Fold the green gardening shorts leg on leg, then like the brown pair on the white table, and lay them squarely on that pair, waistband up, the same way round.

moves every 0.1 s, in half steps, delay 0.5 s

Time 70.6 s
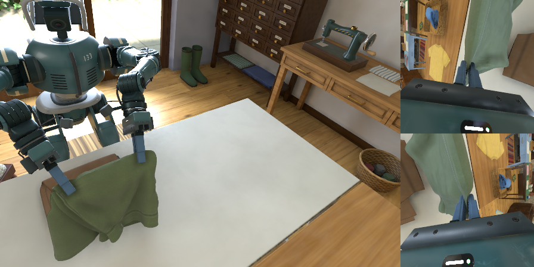C539 R445640364562569462544429444008e353629424 L480640390522569431456570556007e470621501

hold
hold
hold
hold
hold
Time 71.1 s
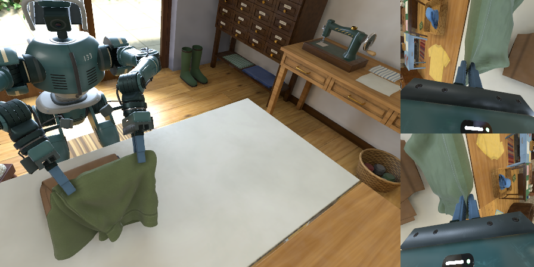C539 R446640364562569462544429444008e353629424 L480640390522569431456570556007e470621501

hold
hold
hold
hold
hold
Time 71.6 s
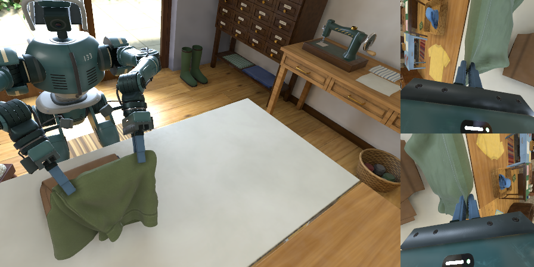C539 R446640364562569462544429444008e353629424 L480640390522569431456570556007e470621501

R504508496 L504508499
R509518492 L510516496
R510524490 L513522493
R507522493 L510522496
R504520496499498499500 L507522499
R506520497 L506518500499498499500
R503516497 L506516500
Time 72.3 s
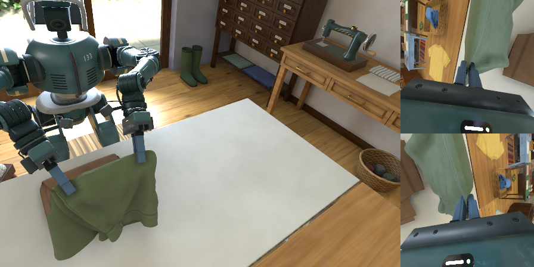C539 R446640363562568462543429444008e353630424 L480641390522569431456570556007e470622501

R500512500 L506512503
R497508503 L501508507
R493506507 L496506510
R488502514 L491504517
R484500521 L487502524
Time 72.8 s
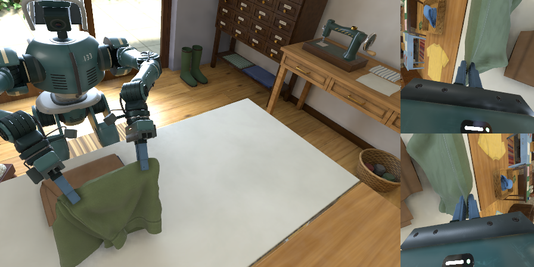C539 R448647362563568463544429445008e355633424 L482647389522568430456571555007e471625501

R480500528 L481502529
R475502529 L478502532
R475502529 L478502532
R478502529 L479502531
R480504528 L481506529
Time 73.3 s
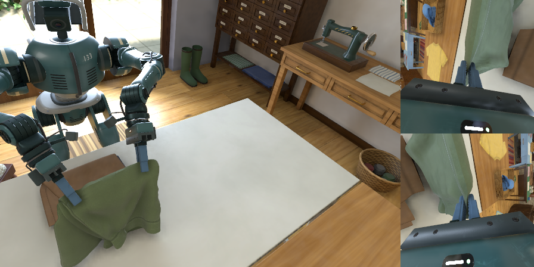C539 R447649363563568463544429445008e352634423 L482649391522568430456571555007e474625503

R478506526497500500500 L481506529
R477508525 L480506528
R477508525 L480508525499498499500
R478508526 L481510526
R480510525499500499500 L481510526
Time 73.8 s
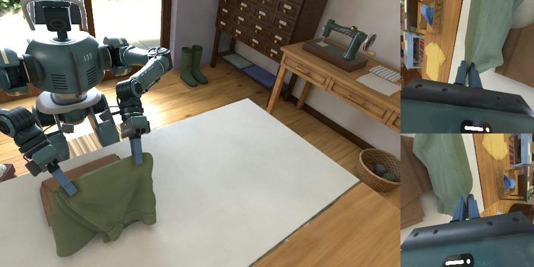C539 R442650371563568463544429445008e342635421 L476650398522568430456571555007e481622509

R480510525 L480510525
R478510524 L481512524499500499500
R480512522499500499500 L483512522
R483514522 L483514522499500499500
R483514522499500499500 L483514522499500499500
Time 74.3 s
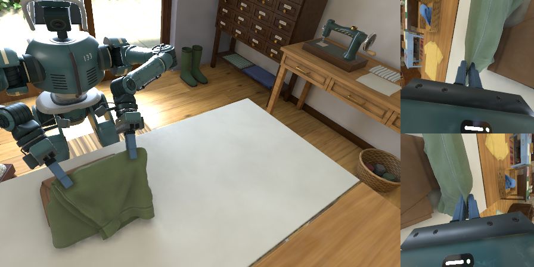C539 R436652378563568462544428445008e331637421 L471652406523567430456572554007e485621515

R483516522496500498500 L483516522499500499500
R483516519 L484516521497500497500
R483518519 L484518521
R485516519499500499500 L484520521499500499500
R485518519497500497500 L485520519499500499500
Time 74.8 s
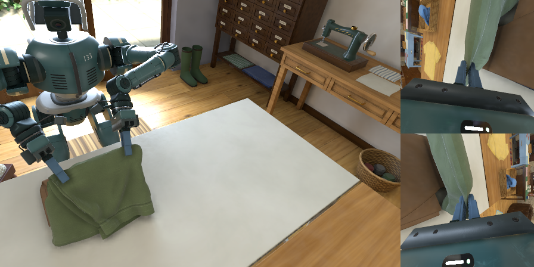C539 R431656384564566461543427446008e324639421 L466656412524566429457573554007e487621518

R487518518 L487518518
R485520517499500499500 L487520518499500499500e503498506
R485518517 L487520518
R485520517499500499500 L488518517499500499500
R488518514496500498500 L490518515499500499500
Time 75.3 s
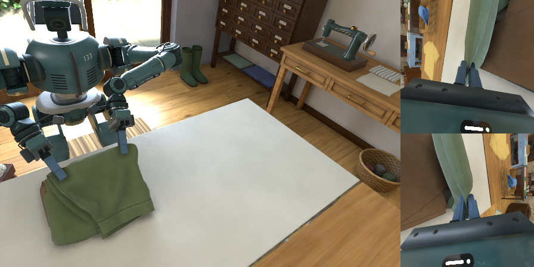C539 R427660389565565460542426447008e319641422 L462660417524565428458574552007e489621520

R488518514 L488520514497500497500
R488518514e483498505 L488520514
R490518512499500499500e483500505 L490518512
L496510507
R497504503
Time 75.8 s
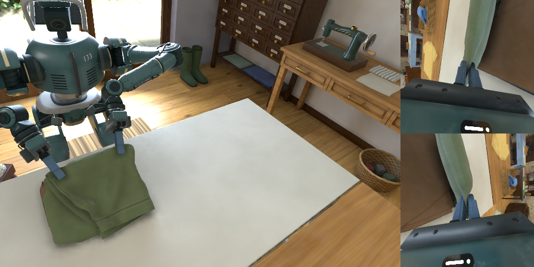C539 R423666394566563459540424449008e312644424 L458666422525563427459576551007e490622521

hold
hold
hold
hold
hold
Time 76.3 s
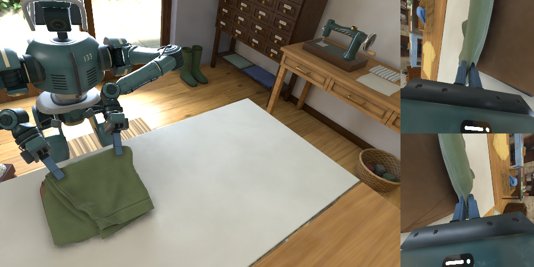C539 R421670397567562458540423450008e310645424 L456670424526562426460576550007e491624521

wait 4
R496504504 L497504506499500499500
R494510508499500499500 L493510510
R490514512 L490516512499498499500
R488516514499500499500 L490516515499498499500
R485518517496500498500 L487518518497500497500
R487520518 L487520518
R484520518497500497500 L485522519497500497500
R483522519497500497500 L484522521
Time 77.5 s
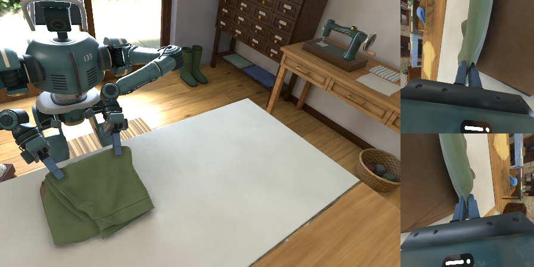C539 R420671398567561458539423450008e309645425 L455671425526562426460577550007e491624521

R483522522 L483522522497500497500
R483524522496500498500 L483524522
R483522522 L483524522497500497500e497508491
R483524522497500497500 L483522522e497508491
R484522521497500497500 L483522522496500498500e497512491
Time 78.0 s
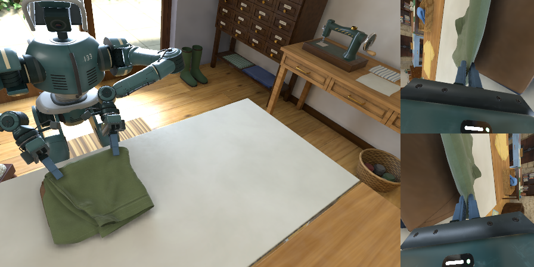C539 R417677402568559457538421452008e304648426 L451677430527559424462579548007e491627520

R484522521497500497500 L484522521496498498500e496512490
R484518521496500498500 L485520519497500497500
R484518518496500498500 L485516517497500497500
R485516517497500497500 L485516517497500497500
R488514514497500497500 L487514515497500497500
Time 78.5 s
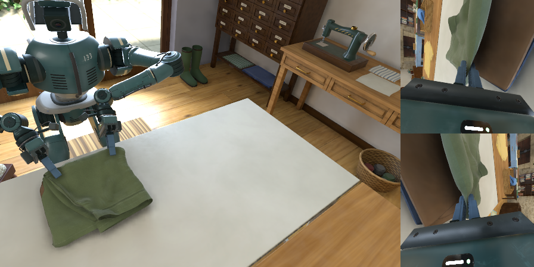C539 R412683408569557455536419454008e299650429 L447683436528557423463581546007e491629519

R490512512 L490512515497500497500
R491510511499500499500 L491510511
L496506507
R497500503
hold
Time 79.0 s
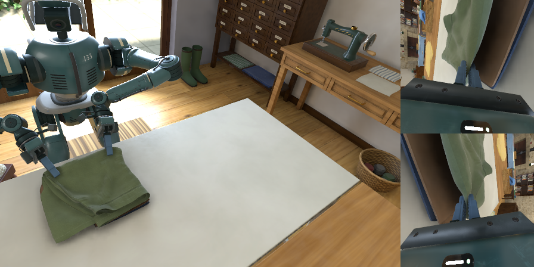C539 R408688413570554453534417456008e295653432 L443688440530554421465583544007e490633516

hold
R500500500 L500500500
hold
hold
hold
R499502501 L499502501
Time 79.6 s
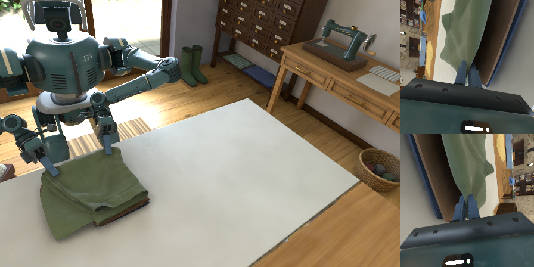C539 R407689415571553453534416457008e293654433 L441689442530553421466584543007e489634515

R499506501 L499506501
R499508501 L499508501
R499508501 L499508501
R499506501 L500506503
R499506501 L501506501
hold
L500500500
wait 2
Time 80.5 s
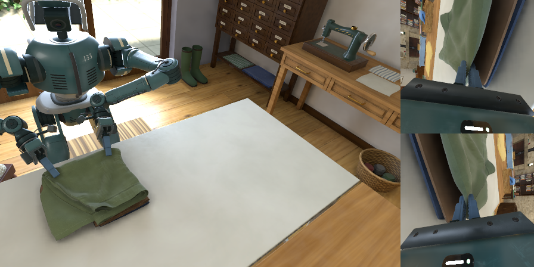C539 R407691415571553453534416457008e293655433 L441691443530553421466584543007e489635514

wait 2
R500498500500500500505 L499500501499500499505
L499498501
R499498501
hold
R500498500500500500506 L500500500500500500507
hold
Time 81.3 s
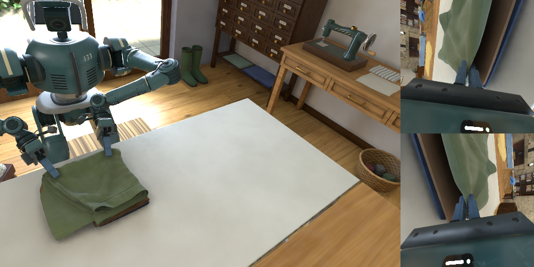C539 R407692415571553453534416457008e293655433 L441692443530553421466584543007e489636514

R500498500499500499506 L500498500500500500506
hold
R499500501500500500507 L500498500500500500506
R500498500
R499498501 L500498503
